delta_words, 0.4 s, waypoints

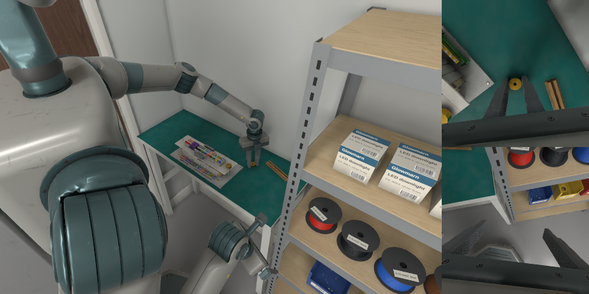R 82 751 367, 35 88 33, 51 12 -85, 128. L 114 868 867, 0 100 0, 95 0 32, 29. Base. Camera 883, -3 66 75, 100 5 0

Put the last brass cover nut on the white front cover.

R right 0 tipaway 0 L left 7 up 7 away 3 ccw 4 close 15 B500500500
